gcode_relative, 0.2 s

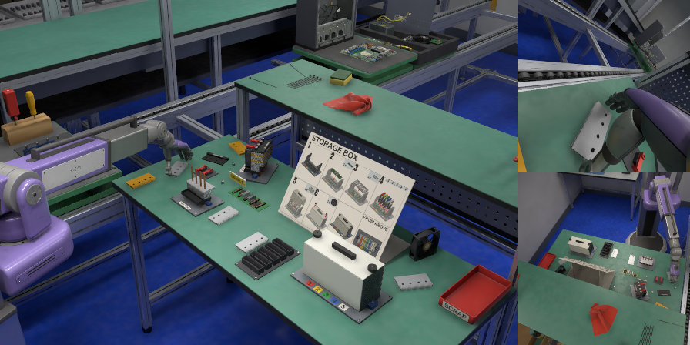R 808 101 22, 2 -15 -99, 97 23 -2, 93, tips 15 -13 120, 21 107 117, 4 109 121, -13 109 117, -28 105 96. Base. Camera -650 -1228 1165, 72 47 -52, 55 -84 0

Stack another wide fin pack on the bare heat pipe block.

G91 G1 X0.4 Y-0.1 Z-9.0 A0.2 B0.0 C-0.1 S93.1
